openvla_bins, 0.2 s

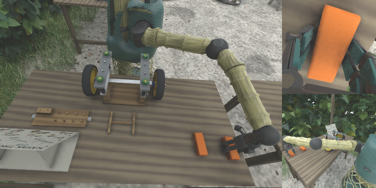R 505 302 745, -7 57 82, 100 7 4, 62. Base. Camera 768, 8 -57 -82

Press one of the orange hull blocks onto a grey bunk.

128 128 128 128 128 128 140 128 128 128
